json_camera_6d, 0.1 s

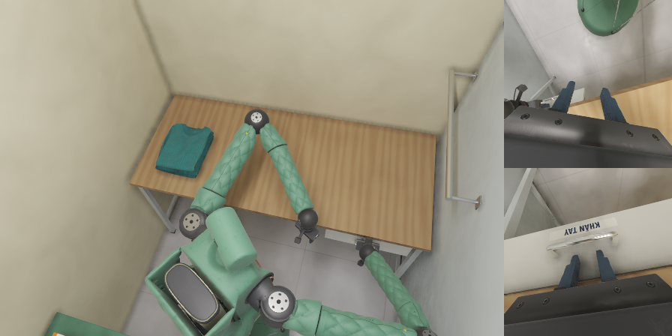R 609 391 1987, 25 -8 97, -96 -19 23, 32. L 263 330 1791, 10 53 84, -67 -59 46, 48. Base. Camera 2698, -10 -53 -84
{"right": {"position": [0.609, 0.391, 1.987], "rotation": [-0.162, 0.979, 0.122, -0.956, -0.186, 0.228], "gripper": 0.032}, "left": {"position": [0.263, 0.330, 1.791], "rotation": [-0.740, 0.604, -0.296, -0.665, -0.591, 0.456], "gripper": 0.048}, "base": [0.000, 0.000, 0.000]}

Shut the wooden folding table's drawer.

{"right": {"position": [0.612, 0.385, 1.989], "rotation": [-0.157, 0.979, 0.131, -0.956, -0.184, 0.230], "gripper": 0.032}, "left": {"position": [0.262, 0.330, 1.790], "rotation": [-0.740, 0.604, -0.296, -0.665, -0.592, 0.456], "gripper": 0.048}, "base": [0.000, 0.000, 0.000]}
